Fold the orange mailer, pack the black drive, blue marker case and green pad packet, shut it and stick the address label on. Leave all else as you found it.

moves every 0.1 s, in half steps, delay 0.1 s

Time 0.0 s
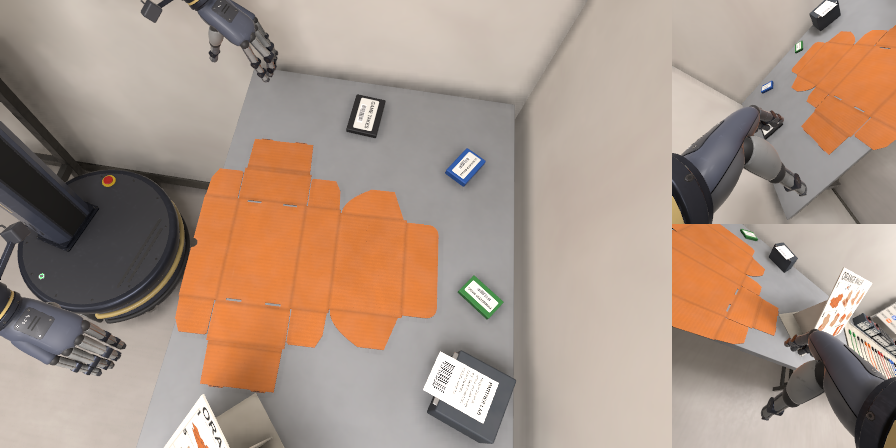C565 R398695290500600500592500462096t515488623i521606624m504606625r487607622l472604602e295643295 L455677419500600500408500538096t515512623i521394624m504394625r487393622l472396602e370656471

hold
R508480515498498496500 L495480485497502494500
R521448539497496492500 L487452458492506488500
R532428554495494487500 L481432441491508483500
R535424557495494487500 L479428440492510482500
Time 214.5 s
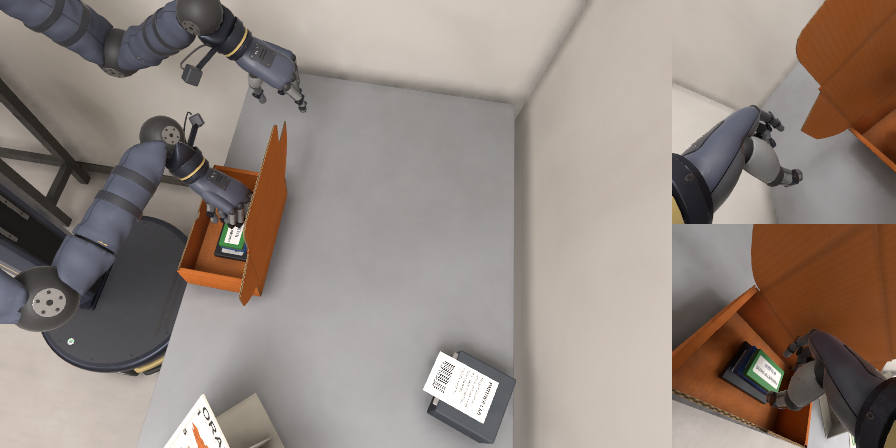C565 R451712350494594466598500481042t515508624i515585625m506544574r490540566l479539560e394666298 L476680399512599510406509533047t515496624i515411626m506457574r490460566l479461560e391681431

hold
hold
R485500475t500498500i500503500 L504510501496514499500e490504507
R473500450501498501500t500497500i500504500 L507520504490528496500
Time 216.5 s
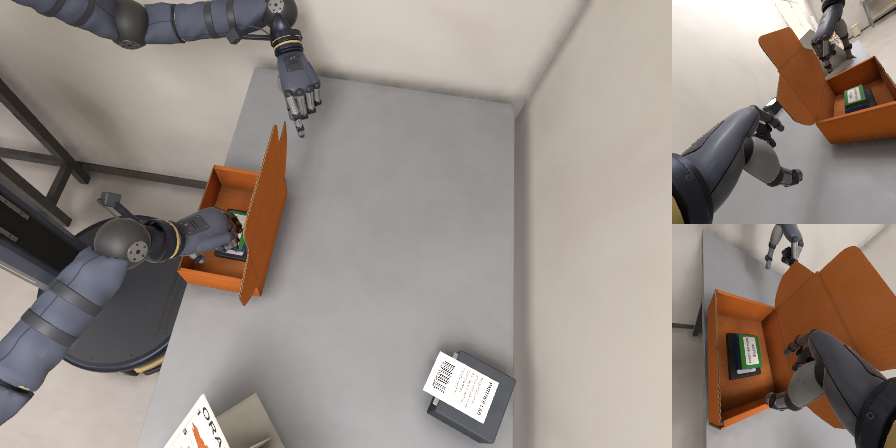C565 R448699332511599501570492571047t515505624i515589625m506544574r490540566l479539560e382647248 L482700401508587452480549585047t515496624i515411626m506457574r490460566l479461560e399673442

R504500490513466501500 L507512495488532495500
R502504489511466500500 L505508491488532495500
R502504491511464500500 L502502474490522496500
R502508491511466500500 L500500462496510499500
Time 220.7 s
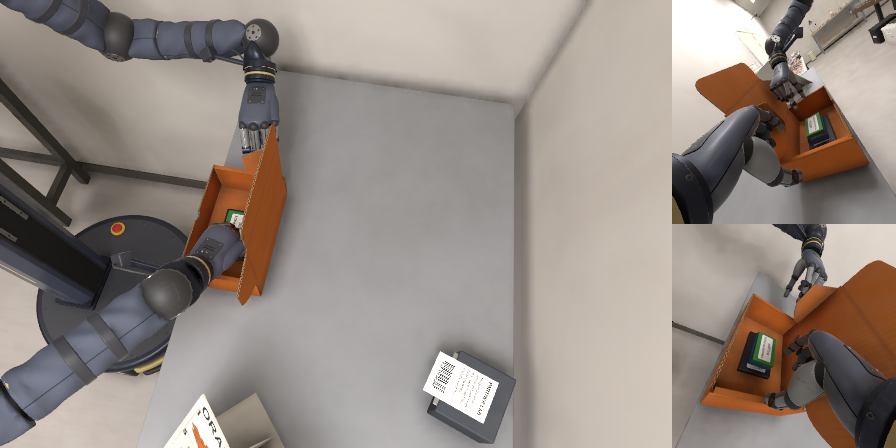C565 R449707331507599515539484591047t517504625i515589625m506544574r490540566l479539560e384645248 L461700386499588452502548588048t515496624i516409625m506457574r490460566l479461560e390679440

R494532497 L537512551482500502500i499499500
R496526496 L545508539486500501500i499501500
R496520496t499499500 L533504523i500502500
R494516497 Li500502500
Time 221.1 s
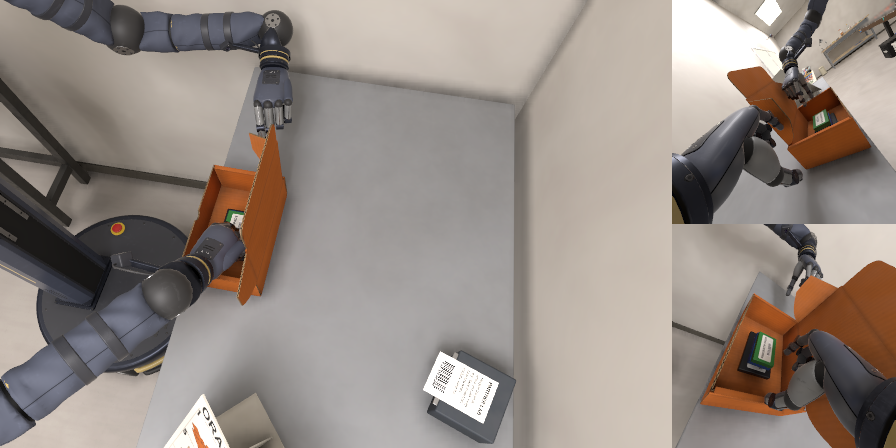C565 R449707330506599515539484591047t517505625i515589625m506544574r490540566l479539560e383645247 L468701395499582443502557582048t515496624i515409625m506457574r490460566l479461560e395676441

hold
Rt499498500
R496516499
hold
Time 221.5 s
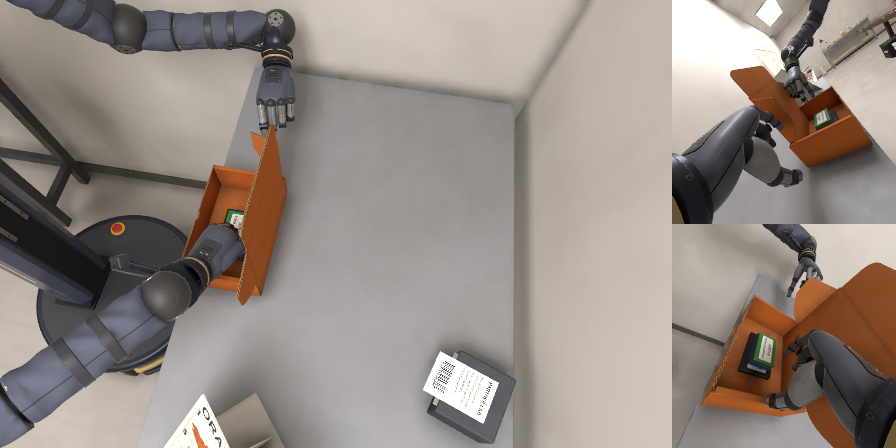C565 R449707330507598516538482591047t516505624i515589625m506544574r490540566l479539560e383645247 L468701395499582443502557582047t515496624i515410625m506457574r490460566l479461560e395676441

hold
Rt500498500
Rt501498500 L501504499
hold
hold
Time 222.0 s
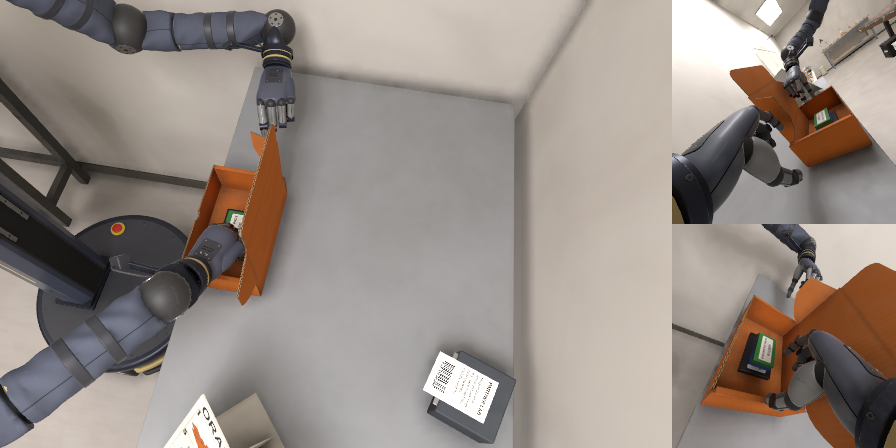C565 R449707330507598517538482591047t516505624i515589625m506544574r490540566l479539560e383646247 L468702395499582443502557582047t515496624i515410625m506457574r490460566l479461560e395676441

hold
R497488500t502498500e500490492 L495502514
R496464499 L488504527501502501500
R498460496505504494500t500499500 L494510524504502501500
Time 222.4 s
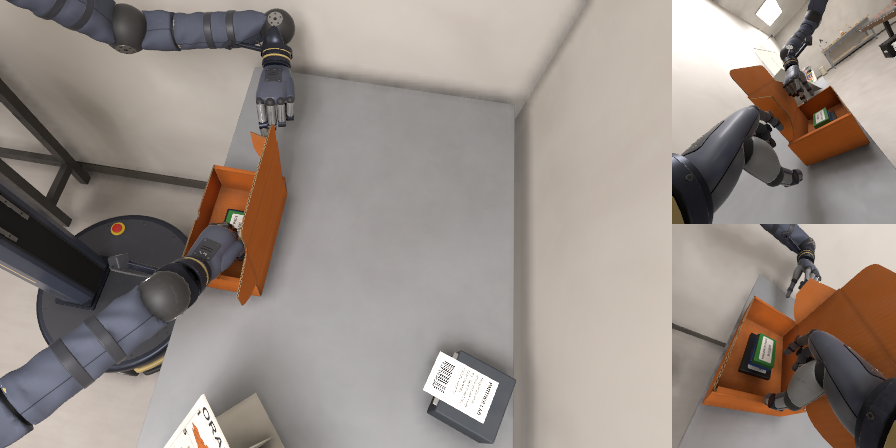C565 R449703330507598517538482591048t518503624i515589625m506544574r490540566l479539560e383643246 L467702397499582443502557582047t515496624i515410625m506457574r490460566l479461560e394676443

R492480488508510488500t498501500 L501518514508502500500
R482494467512516484500 L494522500513500498500
R477500443518518481500t498501500 L481522491514498497500
R476504429522520479500 L458522478517494494500
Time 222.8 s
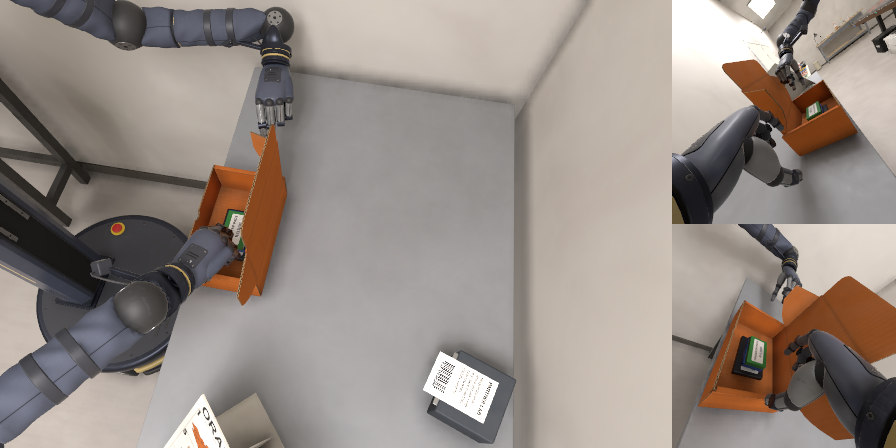C565 R446701324520595524545469584048t516504624i515589625m506544574r490540566l479539560e372643238 L465707399499587450502550587047t515496624i515410625m506457574r490460566l479461560e392677444

R479506423523522481500 L438518464518490489500
R484508423522524482500 L423510453519484485500e397536500
R491510424519524482500 L421498444518480484500e391532491
R500512426518526484500 L434486442516478482500e405522485
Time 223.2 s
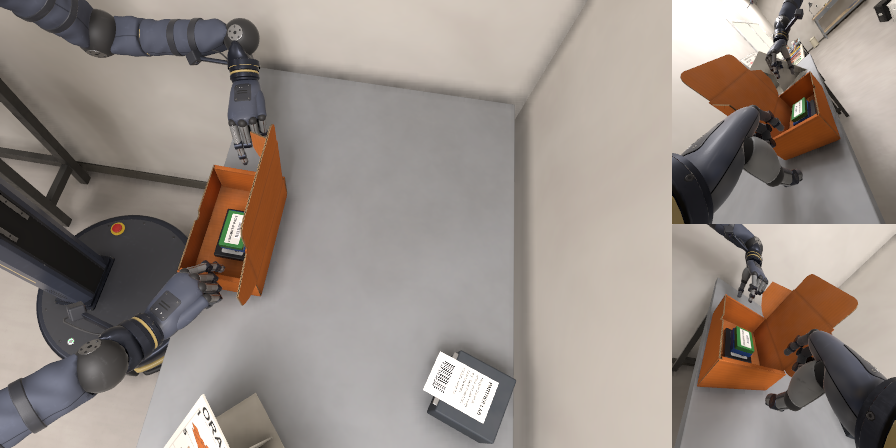C565 R444701307537586534553450569048t515504624i515589625m506544574r490540566l479539560e351649234 L451709389513593464496536593047t515496624i515410625m506457574r490460566l479461560e372684444

R510512430518526484500 L452478442515476484500
R522512441518526481500 L475470447512476484500
R529512451518524481500 L492466452511476485500
R538510467518522484500 L512464457509474487500
